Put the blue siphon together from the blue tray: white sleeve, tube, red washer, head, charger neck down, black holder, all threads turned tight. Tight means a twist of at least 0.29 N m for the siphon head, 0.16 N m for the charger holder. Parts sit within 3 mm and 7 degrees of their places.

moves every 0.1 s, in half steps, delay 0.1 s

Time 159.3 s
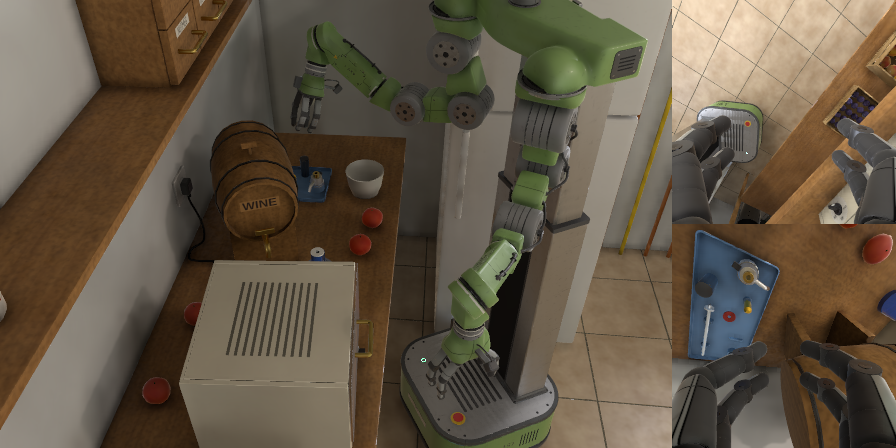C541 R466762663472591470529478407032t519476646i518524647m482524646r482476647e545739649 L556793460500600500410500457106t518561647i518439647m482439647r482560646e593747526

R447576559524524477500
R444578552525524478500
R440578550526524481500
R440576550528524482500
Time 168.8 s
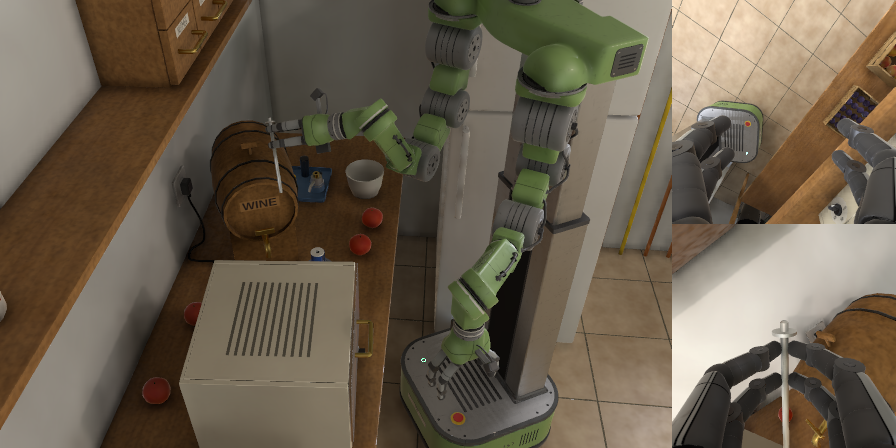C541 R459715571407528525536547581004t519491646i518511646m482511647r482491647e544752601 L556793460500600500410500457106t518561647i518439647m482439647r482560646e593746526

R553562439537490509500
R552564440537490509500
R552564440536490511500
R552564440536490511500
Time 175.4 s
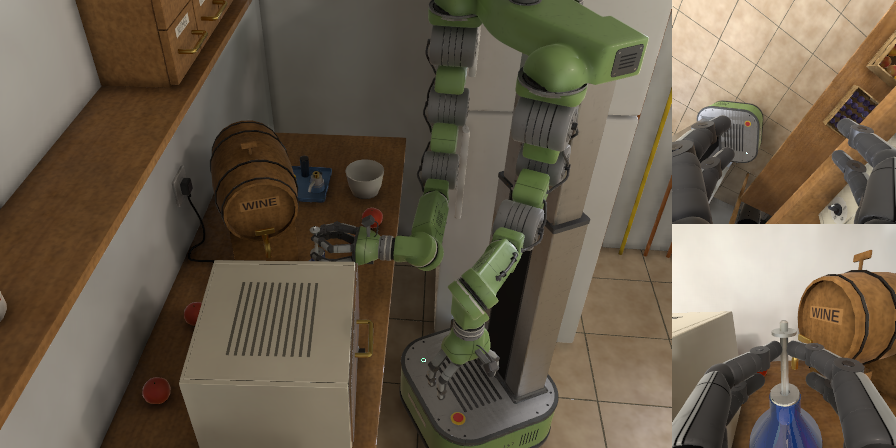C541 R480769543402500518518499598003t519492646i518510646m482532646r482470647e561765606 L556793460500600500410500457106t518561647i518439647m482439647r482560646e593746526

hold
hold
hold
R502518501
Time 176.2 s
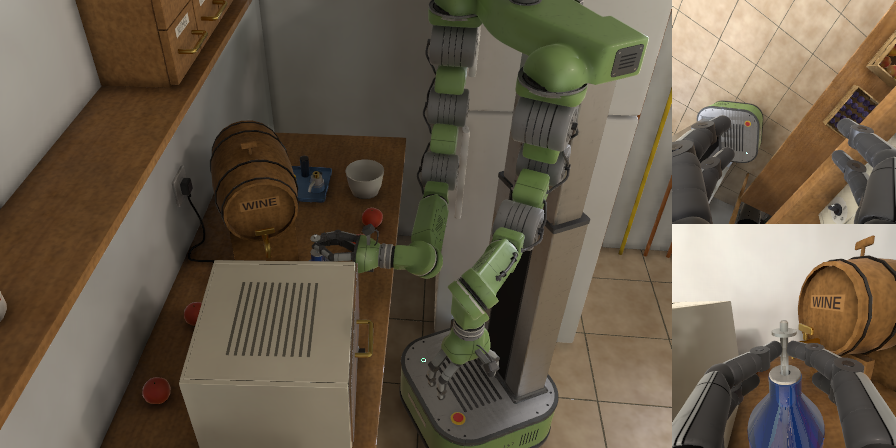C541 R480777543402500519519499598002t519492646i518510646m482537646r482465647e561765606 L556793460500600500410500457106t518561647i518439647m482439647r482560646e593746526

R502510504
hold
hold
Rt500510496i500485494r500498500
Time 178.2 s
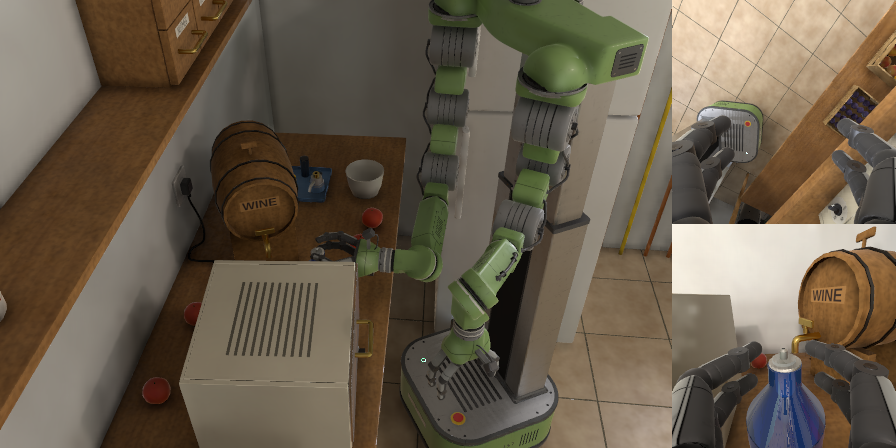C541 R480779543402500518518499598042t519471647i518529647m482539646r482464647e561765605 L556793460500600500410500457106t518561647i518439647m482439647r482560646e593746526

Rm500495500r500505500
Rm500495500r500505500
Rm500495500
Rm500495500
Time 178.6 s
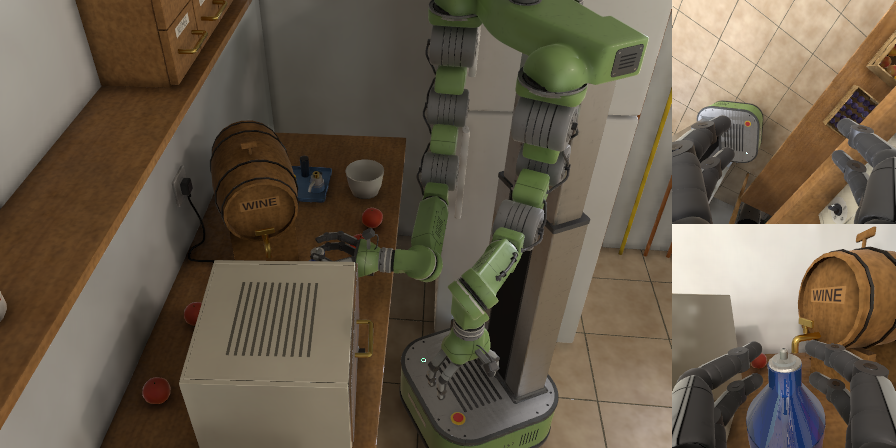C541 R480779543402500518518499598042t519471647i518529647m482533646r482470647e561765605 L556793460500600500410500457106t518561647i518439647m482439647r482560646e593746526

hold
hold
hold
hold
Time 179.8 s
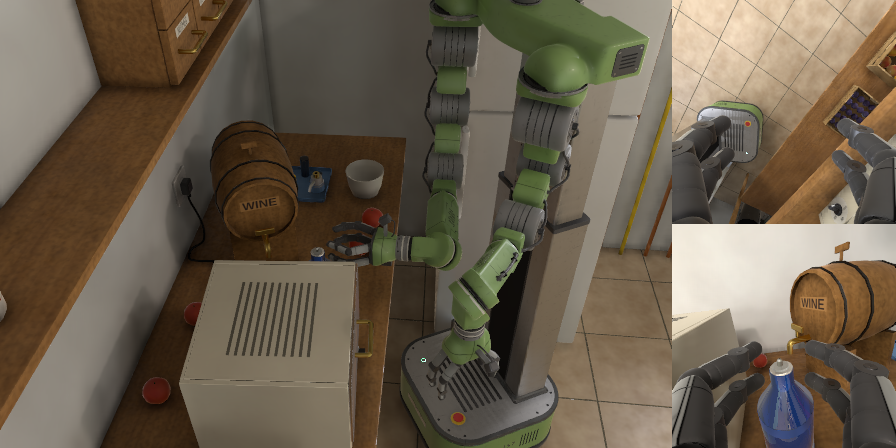C541 R491767543403507524524510596042t519471647i518529647m482529647r482471647e564765605 L556793460500600500410500457106t518561647i518439647m482439647r482560646e593746526

R470390533468520487500
R468394536467520489500
R466404550468520487500
R464418565470520488500
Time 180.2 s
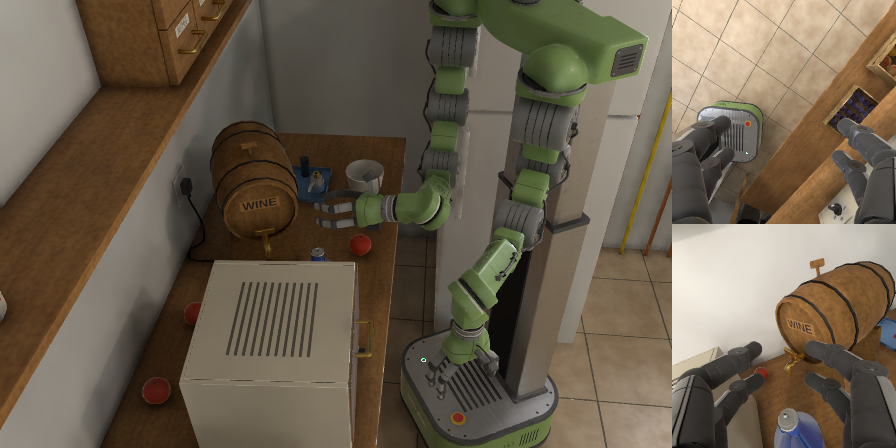C541 R484746550408523533538528588042t519471647i518529647m482529647r482471647e560760600 L556793460500600500410500457106t518561647i518439647m482439647r482560646e593746526

R461434582471522486500
R458450594471522486500
R456458600472524485500
R457464605472524485500e455484505
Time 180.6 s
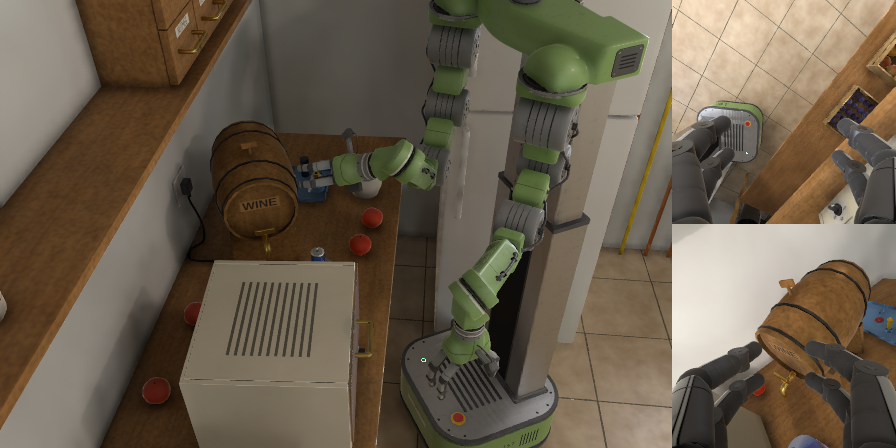C541 R476734567417540539554541573042t519471647i518529647m482529647r482471647e553755599 L556793460500600500410500457106t518561647i518439647m482439647r482560646e593746526

R461470608472524487500e453486511
R466478611471524489500e456486522
R471484614470524491500e458486530
R476492617472526492500e466484543 Le500502500
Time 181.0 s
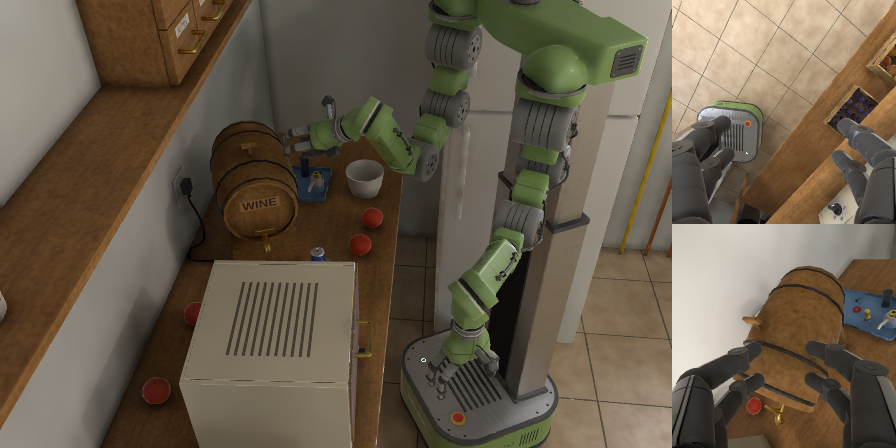C541 R468729589429556542569548553042t519471647i518529647m482529647r482471647e544752602 L556793460500600500410500457106t518561647i518439647m482439647r482560646e593746526

R479498617474526493500
R480500618471524494500
R483504617471524494500
R483506617471526494500
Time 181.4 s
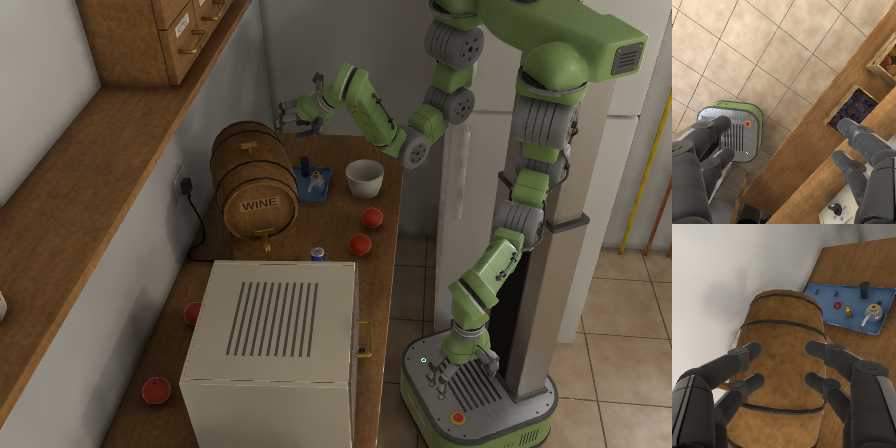C541 R463729613439568541579553530042t519471647i518529647m482529647r482471647e538749612 L556793460500600500410500457106t518561647i518439647m482439647r482560646e593746526

R484516615474526493500
R483524614473526495500
R481536609474524496500
R482544604474524496500
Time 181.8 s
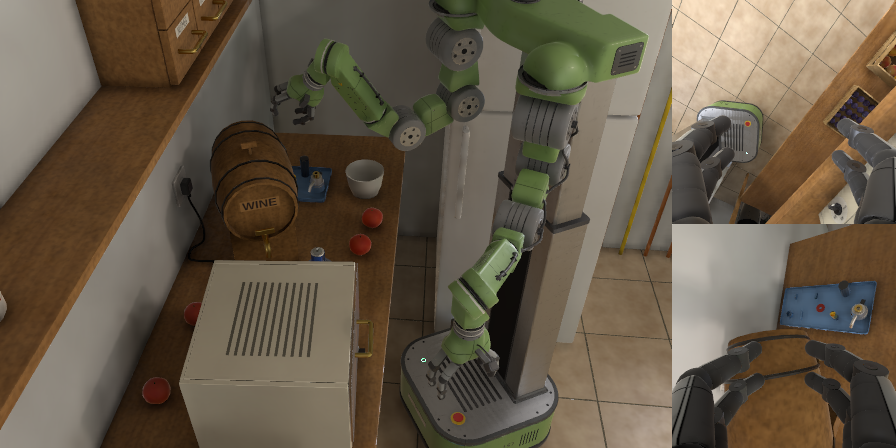C541 R459733637450579537585552503042t519471647i518529647m482529647r482471647e537744626 L556793460500600500410500457106t518561647i518439647m482439647r482560646e593746526

R483552603474526496500
R483554603474526496500
R481556602477524495500
R482560600477524495500
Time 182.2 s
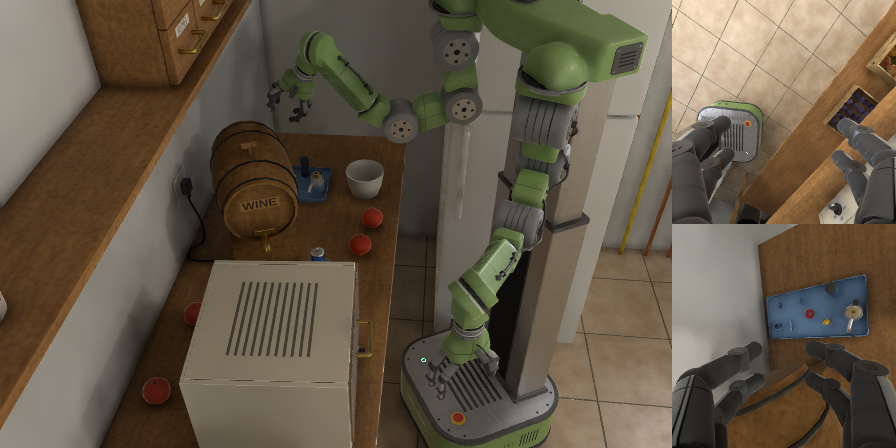C541 R455744658460587529586547478042t519471647i518529647m482529647r482471647e536744636 L556793460500600500410500457106t518561647i518439647m482439647r482560646e593746526

R479566590475526494500
R475576577476528492500
R471588553478528486500
R468600532480528483500
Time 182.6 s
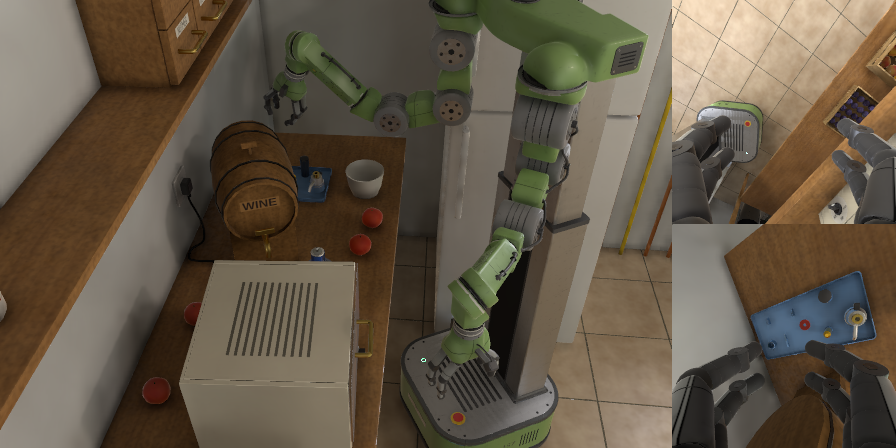C541 R451760675470593520582536455042t519471647i518529647m482529647r482471647e532745646 L556793460500600500410500457106t518561647i518439647m482439647r482560646e593746526

R465606511481526481500
R463608498483526482500
R465608492483526482500
R465608492483524482500
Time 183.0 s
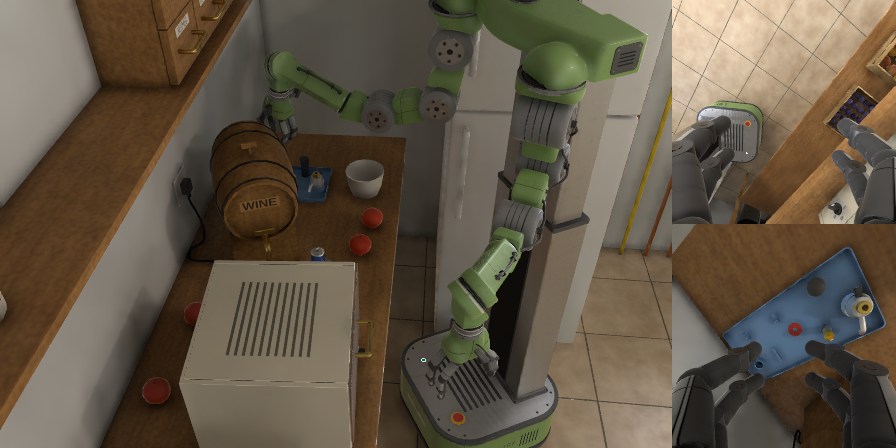C541 R444782677487599510575517435042t519471647i518529647m482529647r482471647e524744650 L556793460500600500410500457106t518561647i518439647m482439647r482560646e593746526

R467600493485522483500
R471586494488518485500
R484550495494510491500
R496516495
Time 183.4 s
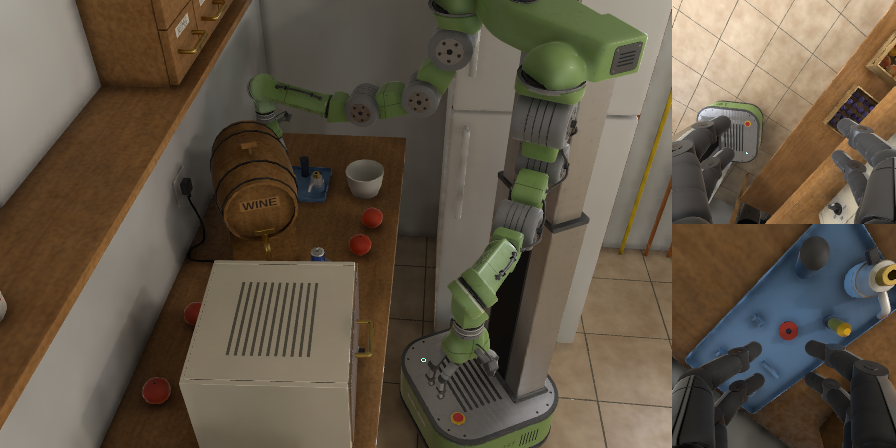C541 R438802676500600500565500424042t519471647i518529647m482529647r482471647e513741653 L556793460500600500410500457106t518561647i518439647m482439647r482560646e593746526

hold
R503496495501500503500
hold
R501498498500502500500t500503500i500497500m500497500r500503500
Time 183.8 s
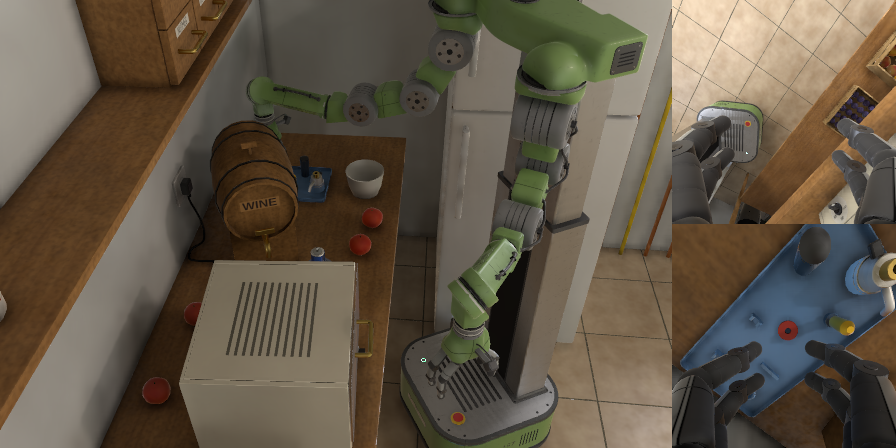C541 R438802676500600500564500423042t519471647i518529647m482529647r482471647e512741654 L556793460500600500410500457106t518561647i518439647m482439647r482560646e593746526

R500500500500512500500t500505500i500495500m500495500r500505500
R499502502500524500500t500505500i500495500m500495500r500505500
R501502503500534500500t500501500i500499500m500499500r500502500
R503500502500536500500t500507498i500490497m500490497r500511497
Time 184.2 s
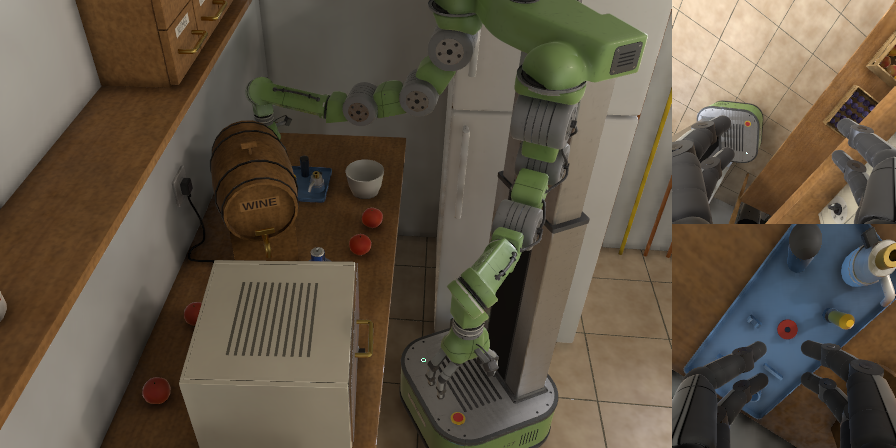C541 R437803676500600500555500417033t519476647i518525647m482525647r482475647e511740654 L556793460500600500410500457106t518561647i518439647m482439647r482560646e593746526

R503500502500538500500t500501500i500498500m500498500r500501500
R503502502500538500500t500505499i500494499m500494499r500506499
R501502503500538500500t500498501i500503501m500503501r500496501
R501502503500536500500r500497501
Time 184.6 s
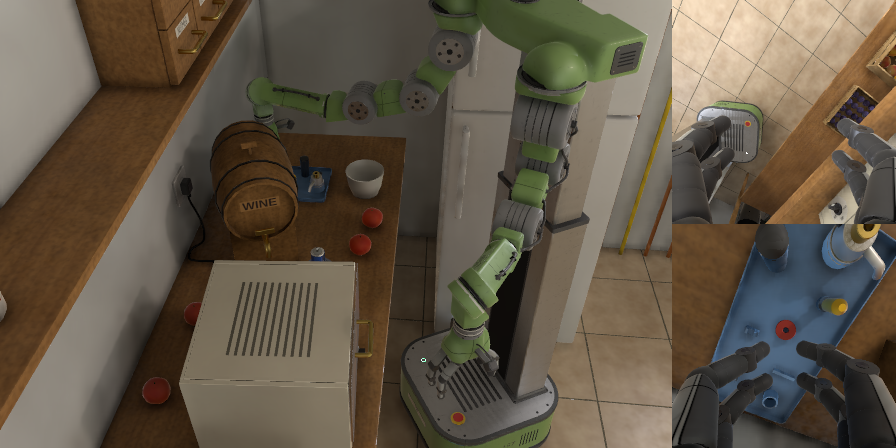C541 R437803676500600500530500405024t519480646i518520646m482520646r482481646e511739654 L556793460500600500410500457106t518561647i518439647m482439647r482560646e593746526

R501500503500536500500m500503501
R502502501500536500500
R502510501502534501500
R502522501502530501500
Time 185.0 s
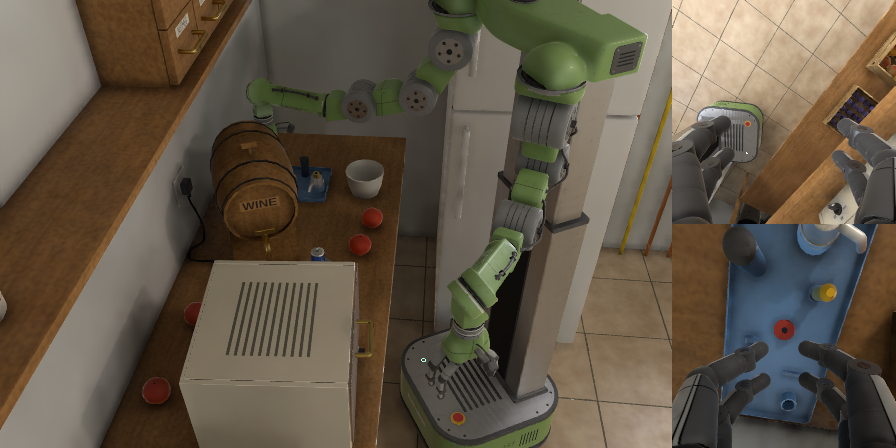C541 R437804677501600500505500400029t519478647i518522646m482523646r482477647e511738654 L556793460500600500410500457106t518561647i518439647m482439647r482560646e593746526

R503542499500520500500
R502558501
R503566502
R502562501
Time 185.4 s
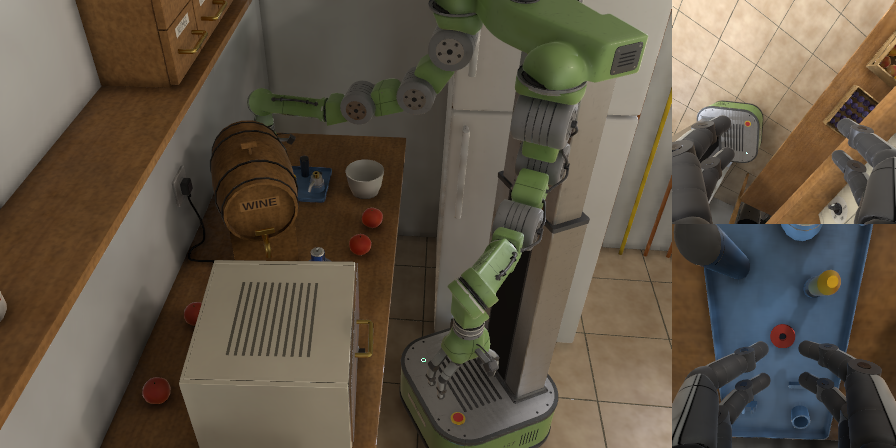C541 R437814677501600500493500400029t519478647i518523646m482523646r482477647e510740655 L556793460500600500410500457106t518561647i518439647m482439647r482560646e593746526

R503538499
hold
hold
hold
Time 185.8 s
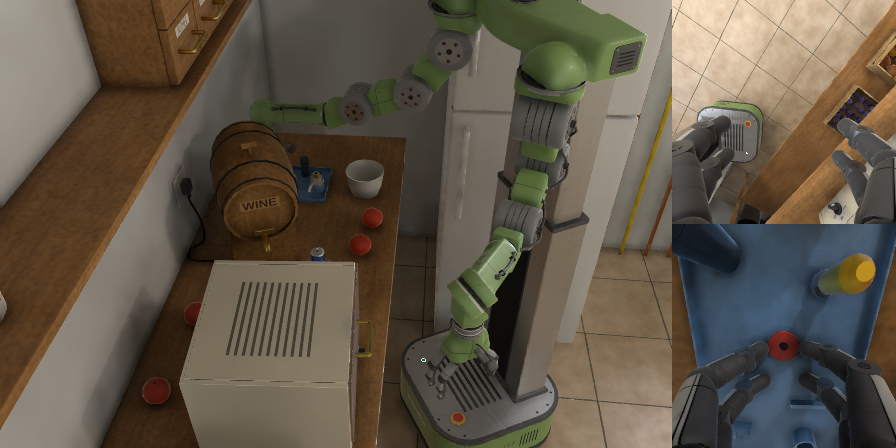C541 R437821677501600500493500400029t519478647i518523646m482523646r482477647e509741655 L556793460500600500410500457106t518561647i518439647m482439647r482560646e593746526

hold
hold
R501498498
R502498497
hold
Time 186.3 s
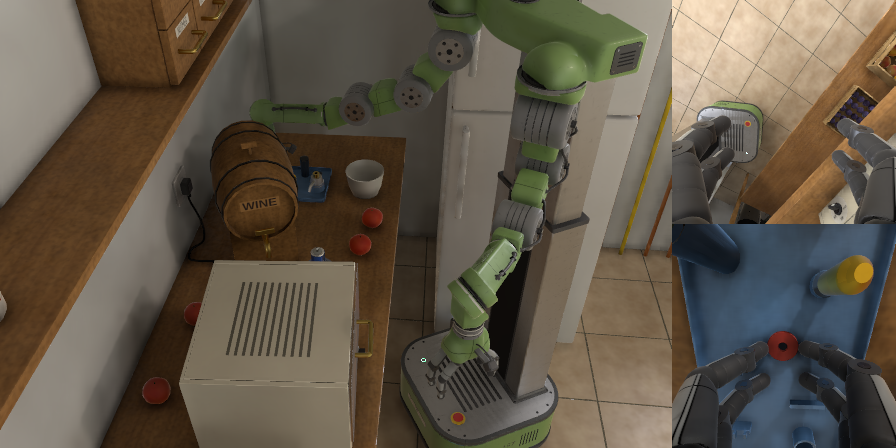C541 R437821677501600500493500400029t519478647i518523646m482523646r482477647e509741655 L556793460500600500410500457106t518561647i518439647m482439647r482560646e593746526

hold
R503498499
hold
Rt500505500i500496501m500495500r500505500
R502498501
Rt500505500i500495500m500495500r500505500
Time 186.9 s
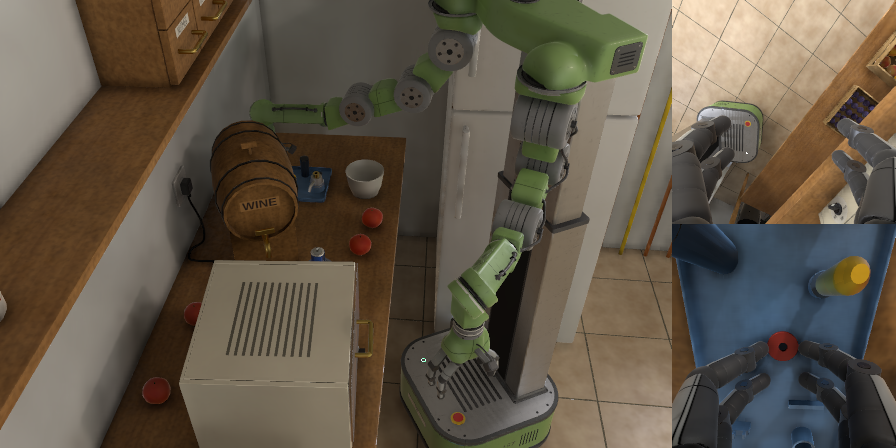C541 R437821677501600500493500400028t519479647i518522646m482522647r482478647e509741655 L556793460500600500410500457106t518561647i518439647m482439647r482560646e593746526

Rt500499500i500500499m500495500r500505500
Rm500495500r500505500
Ri500501500m500495500r500505500
Rm500495500r500505500
